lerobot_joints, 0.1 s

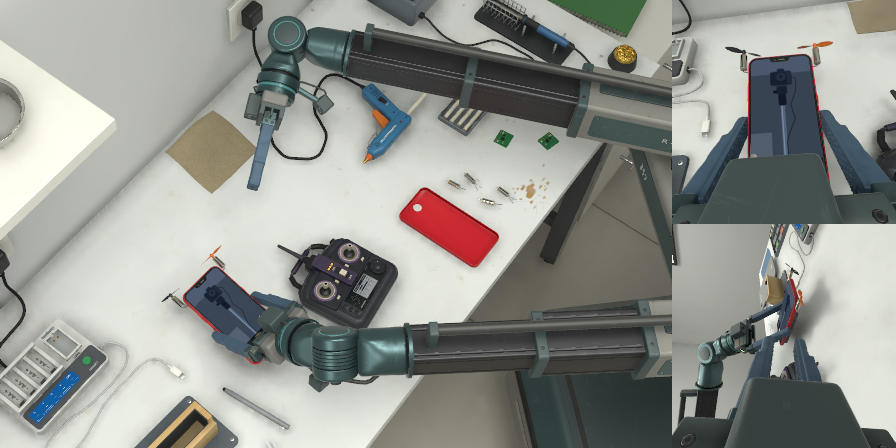R joints 21 157 170 72 -90 -11, 809 -220 126, 33 89 -31, 6 -35 -93, 22. L joints -4 129 153 41 -55 -57, 855 -20 53, 52 -58 -62, -74 -67 0, 78. Torso joints 463. Camera 862 709 1636, -10 -48 -87, -99 14 3
{"right_j1.pos": 21.0, "right_j2.pos": 157.3, "right_j3.pos": 169.6, "right_j4.pos": 71.7, "right_j5.pos": -90.4, "right_j6.pos": -10.9, "right_grip.pos": 27, "left_j1.pos": -4.3, "left_j2.pos": 128.6, "left_j3.pos": 152.5, "left_j4.pos": 41.0, "left_j5.pos": -55.5, "left_j6.pos": -56.7, "left_grip.pos": 98, "t1.pos": 463.2}

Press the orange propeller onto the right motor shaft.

{"right_j1.pos": 21.0, "right_j2.pos": 157.3, "right_j3.pos": 169.6, "right_j4.pos": 71.7, "right_j5.pos": -90.4, "right_j6.pos": -10.9, "right_grip.pos": 27, "left_j1.pos": -5.7, "left_j2.pos": 131.2, "left_j3.pos": 154.9, "left_j4.pos": 33.1, "left_j5.pos": -56.2, "left_j6.pos": -49.5, "left_grip.pos": 85, "t1.pos": 463.3}
